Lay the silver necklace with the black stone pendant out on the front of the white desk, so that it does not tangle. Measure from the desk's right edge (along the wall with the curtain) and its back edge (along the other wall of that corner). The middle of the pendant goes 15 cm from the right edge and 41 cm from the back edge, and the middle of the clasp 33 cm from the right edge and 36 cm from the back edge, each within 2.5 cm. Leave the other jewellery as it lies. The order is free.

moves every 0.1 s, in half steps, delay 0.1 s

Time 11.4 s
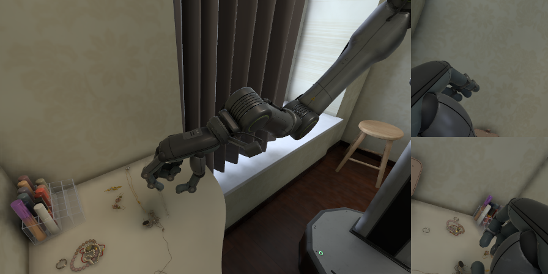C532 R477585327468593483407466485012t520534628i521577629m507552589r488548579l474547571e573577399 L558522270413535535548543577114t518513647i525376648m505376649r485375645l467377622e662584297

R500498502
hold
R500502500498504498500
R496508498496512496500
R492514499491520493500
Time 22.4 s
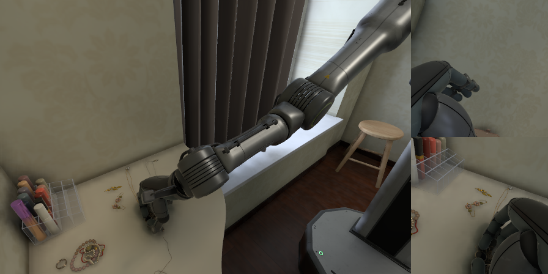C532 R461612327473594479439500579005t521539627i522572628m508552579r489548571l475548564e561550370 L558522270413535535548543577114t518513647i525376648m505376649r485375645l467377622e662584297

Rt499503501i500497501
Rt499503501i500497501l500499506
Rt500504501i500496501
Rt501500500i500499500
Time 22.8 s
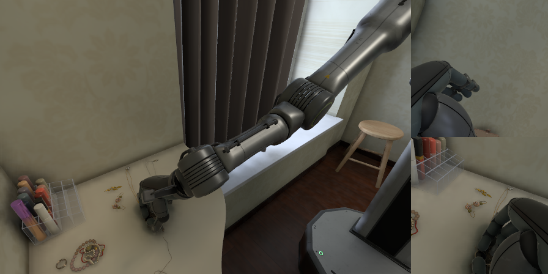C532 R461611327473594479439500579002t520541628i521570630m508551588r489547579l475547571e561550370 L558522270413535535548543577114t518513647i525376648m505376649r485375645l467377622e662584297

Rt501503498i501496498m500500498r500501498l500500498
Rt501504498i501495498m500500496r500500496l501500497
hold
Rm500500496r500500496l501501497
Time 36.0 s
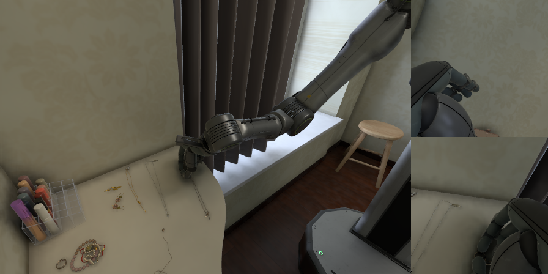C532 R478611372467594490470500595002t520541628i522569630m508552580r488550572l474548565e571576403 L558522270413535535548543577114t518513647i525376648m505376649r485375645l467377622e662584297

Rm500500501
Rt500502499i500499499
Rt500499500i500501500m500500499
Rm500500499
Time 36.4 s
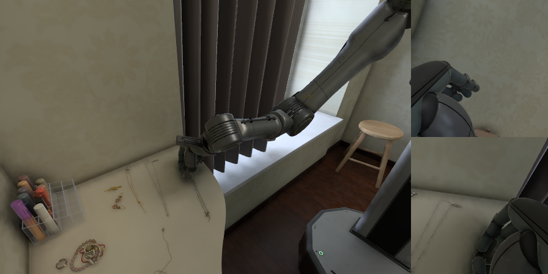C532 R478611372467594490470500595002t520541628i522569630m508552580r488550572l474548565e571576403 L558522270413535535548543577114t518513647i525376648m505376649r485375645l467377622e662584297

Ri500501500
Rt500497500i499504500m500500503r500500502l500500502
Rt500495500i499506500m500501504r500498504
Rm500500503r500498504
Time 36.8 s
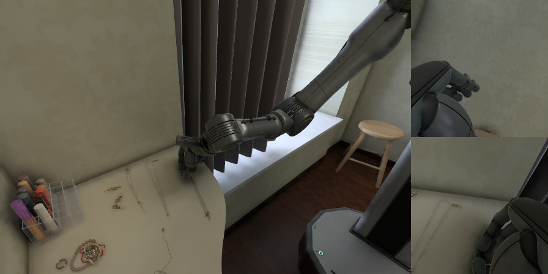C532 R478611372467594490470500595005t520539628i521572630m508552581r488549573l474548566e571576403 L558522270413535535548543577114t518513647i525376648m505376649r485375645l467377622e662584297

Rm499500503r500498504l500500502
Rm499499505r500500503
Rm500500503l500500502
R502486500i500500499m500500503l501500502
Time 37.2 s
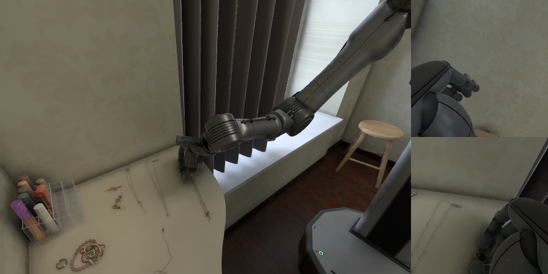C532 R478611372467594490470500595011t520535628i521576630m507552586r488547578l474548568e571576403 L558522270413535535548543577114t518513647i525376648m505376649r485375645l467377622e662584297

R502470500
R510448499502496500500t500497500i499503500
R522432496504488500500t500493501i499507500l500499501
R536420494508478501500t500492500i499508500
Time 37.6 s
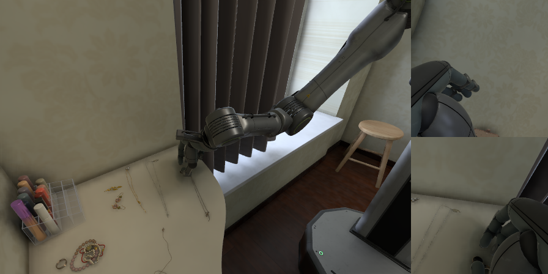C532 R479604371468594490467499595015t520532629i520579630m507552588r488548578l475547570e570575404 L558522270413535535548543577114t518513647i525376648m505376649r485375645l467377622e663584297

R551414490510468501500
R561410488512462501500
R565410487514458499500
R561416488514460499500
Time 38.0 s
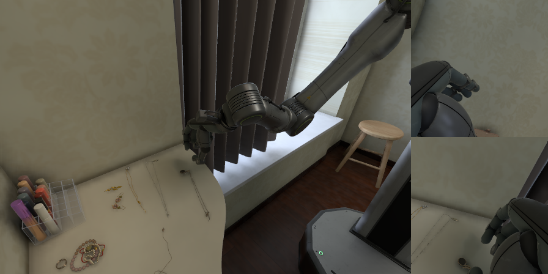C532 R488589370469594489448493585024t520527628i520585630m507552588r488548578l474547571e574579407 L558522270413535535548543577114t518513647i525376648m505376649r485375645l467377622e663584297

R555426488512466499500
R539448491508476499500
R524472496
R510490499502494500500
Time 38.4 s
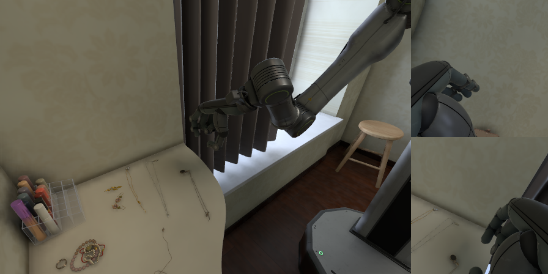C532 R496579368471595490435488575024t520527628i520585630m507552588r488548578l474547571e575580407 L558522270413535535548543577114t518513647i525376648m505376649r485375645l467377622e662584297

R504496500
hold
hold
hold
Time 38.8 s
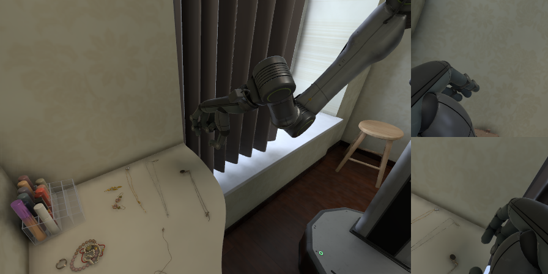C532 R496578368471595490434488574024t520527628i520585630m507552588r488548578l474547571e575580408 L558522270413535535548543577114t518513647i525376648m505376649r485375645l467377622e662584297

hold
hold
hold
hold
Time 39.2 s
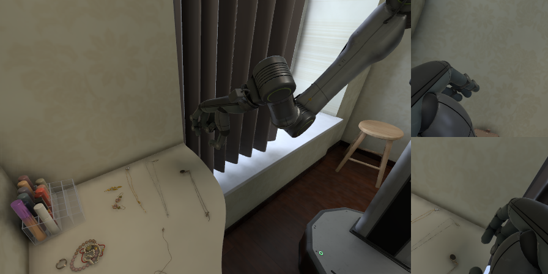C532 R496578368471595490434488574024t520527628i520585630m507552588r488548578l474547571e575580407 L558522270413535535548543577114t518513647i525376648m505376649r485375645l467377622e662584297

hold
hold
hold
hold
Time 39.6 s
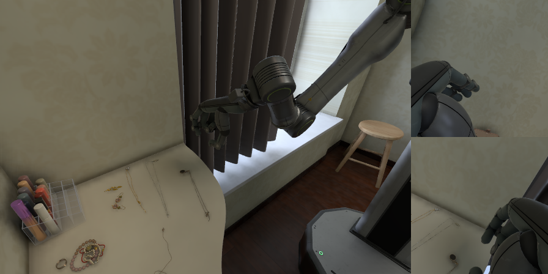C532 R496578368471595490434488574024t520527628i520585630m507552588r488548578l474547571e575580407 L558522270413535535548543577114t518513647i525376648m505376649r485375645l467377622e662584297

done
